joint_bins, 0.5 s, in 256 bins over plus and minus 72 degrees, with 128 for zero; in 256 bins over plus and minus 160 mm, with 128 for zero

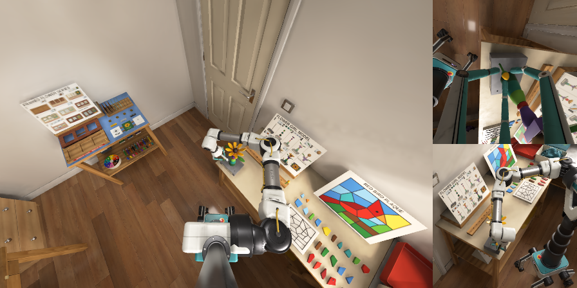R joints 86 15 -106 83 -104 91 -39, 518 -52 104, 9 -36 -93, 33 -87 37, 29, tips 0 -21 199, 18 11 199, -18 11 199. Torso joints 416. Base. Camera 53 -3 1154, 49 1 -87, 2 -100 0

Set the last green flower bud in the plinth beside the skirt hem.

133 126 130 134 130 133 129 42 128 128 128 128 128 128 128 128 128 128 128 128 128
